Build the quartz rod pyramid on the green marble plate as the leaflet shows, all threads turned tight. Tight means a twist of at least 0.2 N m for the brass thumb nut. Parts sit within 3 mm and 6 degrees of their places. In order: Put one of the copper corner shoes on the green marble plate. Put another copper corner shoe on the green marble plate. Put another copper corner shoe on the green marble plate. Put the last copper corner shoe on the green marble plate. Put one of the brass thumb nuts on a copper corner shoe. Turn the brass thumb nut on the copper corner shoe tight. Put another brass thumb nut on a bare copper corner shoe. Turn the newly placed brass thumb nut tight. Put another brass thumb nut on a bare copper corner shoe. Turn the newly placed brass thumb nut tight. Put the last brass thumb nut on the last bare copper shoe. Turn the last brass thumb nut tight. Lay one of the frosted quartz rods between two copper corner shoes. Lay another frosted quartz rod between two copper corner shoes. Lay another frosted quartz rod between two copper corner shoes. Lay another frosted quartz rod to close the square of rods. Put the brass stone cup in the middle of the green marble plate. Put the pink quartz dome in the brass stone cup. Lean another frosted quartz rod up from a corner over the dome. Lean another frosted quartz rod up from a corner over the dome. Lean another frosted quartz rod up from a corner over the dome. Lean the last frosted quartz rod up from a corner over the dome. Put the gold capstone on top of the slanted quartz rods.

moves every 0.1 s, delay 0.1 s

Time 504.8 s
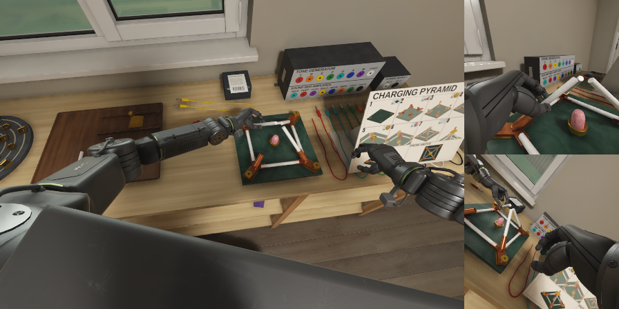C561 R591631315492594533480466592020t512523604i520556605m506555605r492534556l482533550e630564219 L528655368576564504474536411009t513472605i520451606m505451606r492465548l482465544e436606302 E512560

Lt500502500i500498500m500498500
Lt500502500i500497500m500497500
Lt500505500i500494500m500494500r500500501l500500501
Lt500503500l500501503
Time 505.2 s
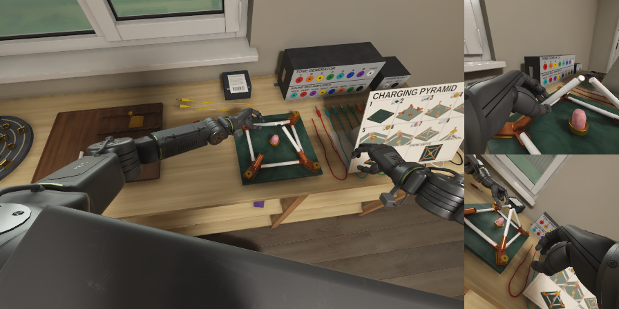C561 R591631315492594533480466592020t512523604i520556605m506555605r492534556l482533550e630564219 L528655368576564504474536411013t513474605i520448606m506448606r492465548l482465544e436606302 E512560

Lr500501505
Li500499500m500499500l501502504
hold
L498498498r500500503l501501502
